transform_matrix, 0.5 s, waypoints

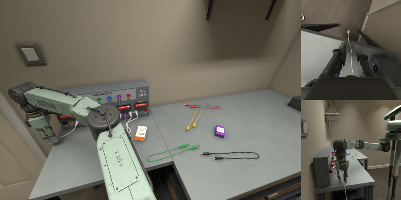R 520 597 42, 0 0 -100, 70 72 0, 27. Base. Camera 242 24 518, 82 23 -53, 27 -96 0
matrix: -0.715 0.699 -0.002 0.520 0.699 0.715 -0.004 0.597 -0.001 -0.004 -1.000 0.042; gripper: 0.027
base: 0.000 0.000 0.000

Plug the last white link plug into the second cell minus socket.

matrix: -0.714 0.700 -0.001 0.519 0.700 0.714 -0.002 0.596 -0.001 -0.002 -1.000 0.020
